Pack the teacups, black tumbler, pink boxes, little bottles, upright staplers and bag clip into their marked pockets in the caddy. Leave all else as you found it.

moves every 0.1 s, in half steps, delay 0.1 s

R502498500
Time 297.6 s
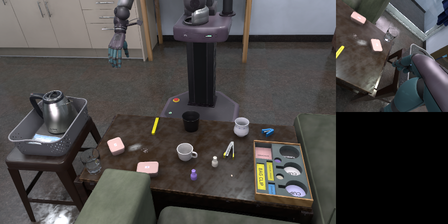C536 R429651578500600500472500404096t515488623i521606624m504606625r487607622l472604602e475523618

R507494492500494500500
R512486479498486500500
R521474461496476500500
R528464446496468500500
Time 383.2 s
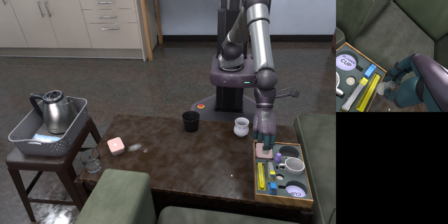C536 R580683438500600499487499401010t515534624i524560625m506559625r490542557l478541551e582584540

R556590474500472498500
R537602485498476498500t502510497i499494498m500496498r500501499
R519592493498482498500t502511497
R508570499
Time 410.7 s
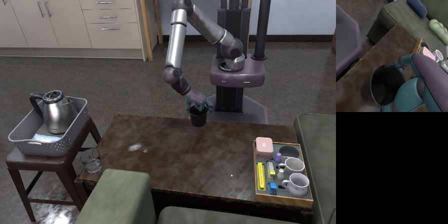C536 R524694517500600500600500493082t515499625i523596626m507595625r490541557l478541552e510591584

R609440438500490500500
R609444438500490500500r499501499
R611446436500490498500
R611450436498490498500
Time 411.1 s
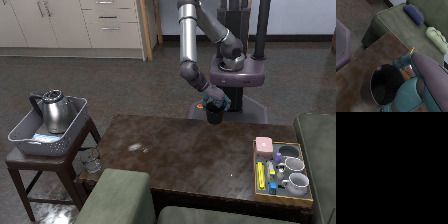C536 R540685507499600501600501498082t515499625i523596626m507595625r490542556l478542551e515587578

R611454436498490498500
R613460434498490500500
R613464432500490500500
R615468432500490500500
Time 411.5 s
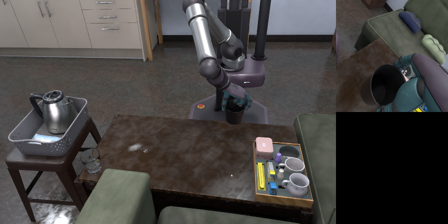C536 R560678495500600500600500505082t515499625i523596626m507595625r489542556l478542551e521585569

R615474432500490500500
R617480432498490500500
R617490432498490500500
R615502432498490500500
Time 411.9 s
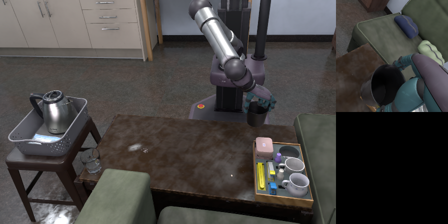C536 R583673481499600500599501512082t515499625i523596626m507595625r489542556l478542551e529589551

R613516434500490498500
R609536436500490498500
R601556441500490500500
R582582452498490500500
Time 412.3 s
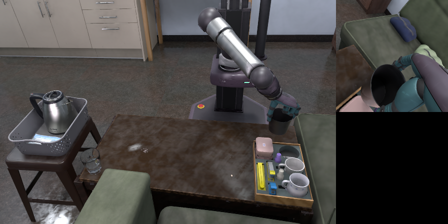C536 R600678471500600501598500517082t515499625i523596626m507595625r489542556l478542551e535595538

R561598466498492500500
R536594481498494500500
R517576491
R506544496
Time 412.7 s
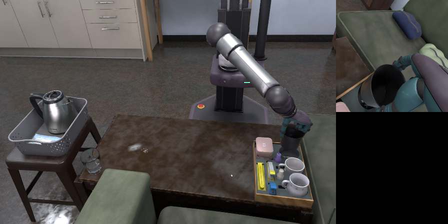C536 R611694465499600501598501522082t515499625i523596626m507595625r489542556l478542551e542606524

R500520500i500490502r500501500
hold
hold
hold
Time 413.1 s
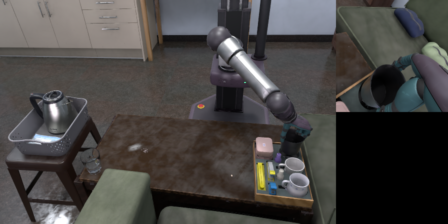C536 R611698464499600500597501522082t515499625i523596626m507595625r490543556l478542551e542610522

hold
hold
R498496502
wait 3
R498506504494500498500
R498516504490500495500
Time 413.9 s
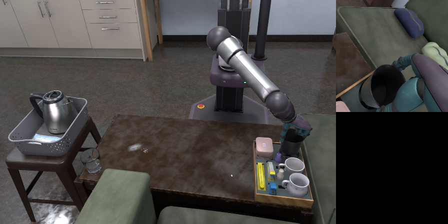C536 R611698464499600500597501522082t515499625i524596626m507595625r490543556l478542551e542609522

R498532504490500495500
R500546502
R500544502
R500536502t501514501i499492501m500492499
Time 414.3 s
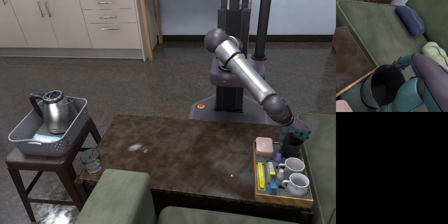C536 R611705464502600496598499522082t515499625i524596626m507595625r490543556l478542551e540612522

R500520502t500505501i500497501m500497500
R500510500t500499500i500501500m500501500
Rt500497500i500502500m500504500
Rt500496500i500504499m500505500
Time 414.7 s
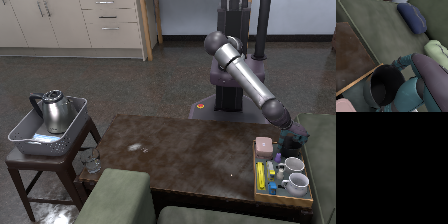C536 R611708464502600496597499522086t515496625i524598626m507596625r490543556l478542551e540614521

Rt500495500i500506499m500508500r500498503l501498502
Ri500507498m500506500r500497504l501497503
Ri500502500m500503500r500499505l501498506
R500494502r500499503l500500504
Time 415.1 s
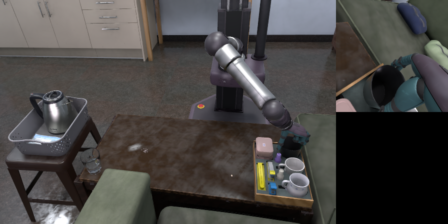C536 R611708464502600496597499522096t515491624i524605624m507603625r490541560l479539554e540614521

R498474502r500500502l500500503
R496448502500502500500t500497499i500502499m500503500r500500502l500500502
R486420503500512500500r500500502
R472400504502522500500r500500502l501500502
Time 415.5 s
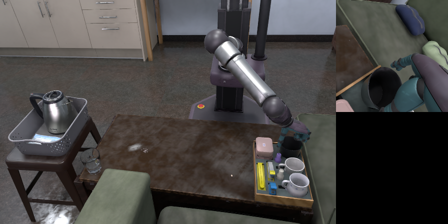C536 R611701465501600496598499520096t515489623i523602626m507606625r490541563l478539558e540610523

R458390505502532500500r500500502
R449388506504538500500r500500502
R443392506504542500500r500500502
R437394505504542500500
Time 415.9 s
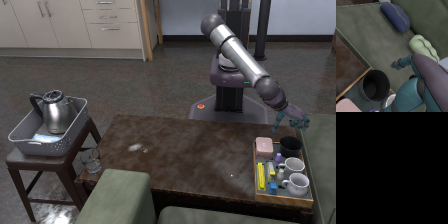C536 R604684465501600497600500502096t515488623i523602626m507606625r490541565l479539559e537599532

R435396505504542500500
R433398507504540500500
R433406507504538500500
R435420507502532500500
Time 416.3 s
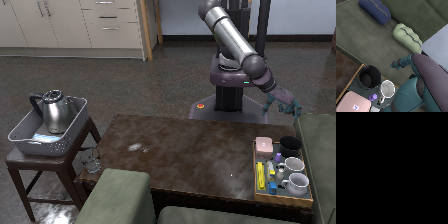C536 R592666466500600499597500477096t515488623i523602626m507606625r490540566l479539559e536587547

R447450506502522500500
R462478503
R480496503
R490500501
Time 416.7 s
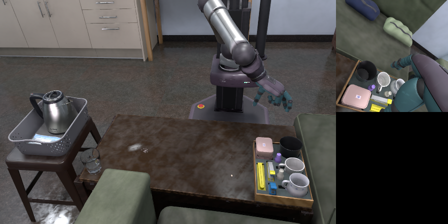C536 R583658467500600500594500465096t515488623i523602626m507606625r490540566l479539559e537582555

R498498502500500500500
R500498502
hold
hold
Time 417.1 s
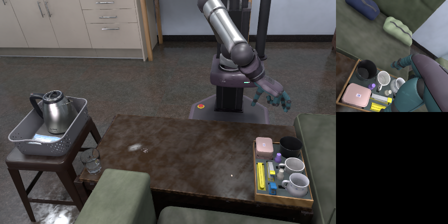C536 R583658467500600500593500464096t515488623i523602626m507606625r490540566l479539559e536582556

hold
R500500502
hold
hold
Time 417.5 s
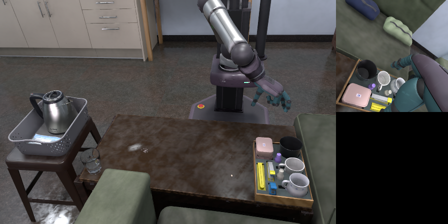C536 R583658467500600500593500464096t515488623i523602626m507606625r490540566l479539559e536582556

hold
hold
hold
hold
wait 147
done
